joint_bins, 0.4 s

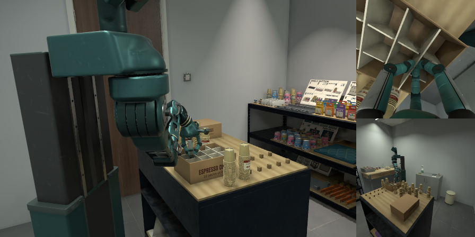R joints -100 48 75 -37 -96 -134, 57 564 112, 6 5 -100, -76 -65 -8, 0, tips 0 -11 153, 6 4 152, -6 4 152. Torso joints 609. Base. Camera 321 -521 534, -28 94 -22, 96 27 -5

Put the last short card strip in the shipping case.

128 126 126 128 131 130 1 128 128 128 128 128 128 128 128 128 128 128 128 128
